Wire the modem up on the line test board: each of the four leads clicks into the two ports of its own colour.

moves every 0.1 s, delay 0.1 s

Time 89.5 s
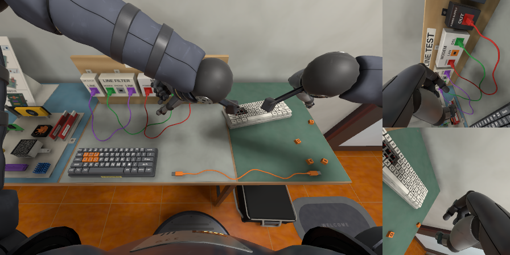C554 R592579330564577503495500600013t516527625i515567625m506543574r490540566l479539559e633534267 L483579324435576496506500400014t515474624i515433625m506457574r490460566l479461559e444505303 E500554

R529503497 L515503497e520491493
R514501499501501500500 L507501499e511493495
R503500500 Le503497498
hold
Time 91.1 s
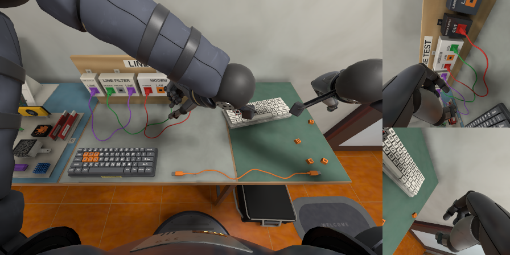C554 R605581329564577503495500600013t516527625i515567625m506543574r490540566l479539559e639542254 L490580322435576496505500400014t515474624i515433625m506457574r490460566l479461559e452502301 E500554

B460500490
B452501488
B450501487
B456500490
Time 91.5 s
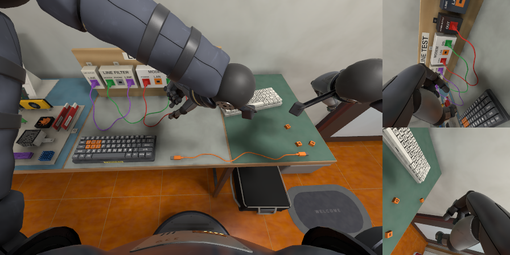C554 R605580329564577503496500600013t516527625i515567625m506543574r490540566l479539559e639542258 L490580322435576496506500400014t515474624i515433625m506457574r490460566l479461559e452503305 E500554

R500501503 B468500494
B484500496
hold
hold
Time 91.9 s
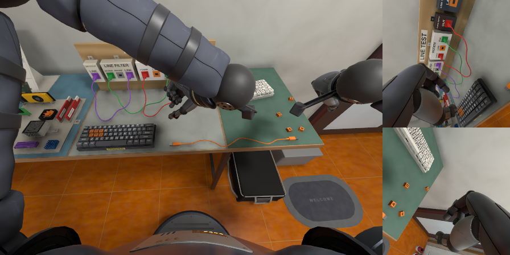C554 R605580329564577504495499600013t516527625i515567625m506543574r490540566l479539559e639542254 L490580322435576497505500400014t515474624i515433625m506457574r490460566l479461559e452503303 E500554

hold
hold
hold
hold
